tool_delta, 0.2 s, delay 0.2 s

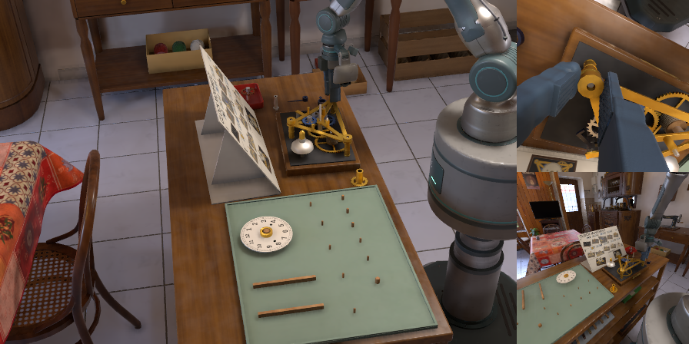R 179 1144 1838, 3 99 -10, 25 -10 -96, 24. Base. Camera 1242, -3 61 79, 100 5 0

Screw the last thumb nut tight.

R492494500500489604476 B500500500
